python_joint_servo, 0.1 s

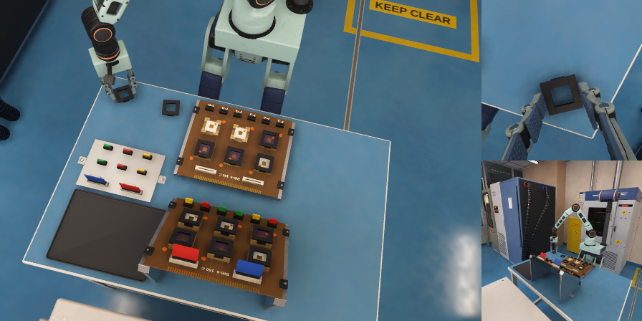R joints 48 31 -2 112 2 37 -87, 327 -342 881, 0 0 -100, 59 -81 0, 51. Torso joints 355. Base. Camera 925 97 1918, -40 -2 -91, -22 97 7
arm.servo_j([0.832, 0.542, -0.031, 1.956, 0.032, 0.640, -1.514])
arm.gripper.move(0.051)
torso.move(0.355)
base.move(0.000, 0.000, 0.000)

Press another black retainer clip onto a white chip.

arm.servo_j([0.821, 0.510, -0.031, 1.967, 0.030, 0.662, -1.501])
arm.gripper.move(0.042)
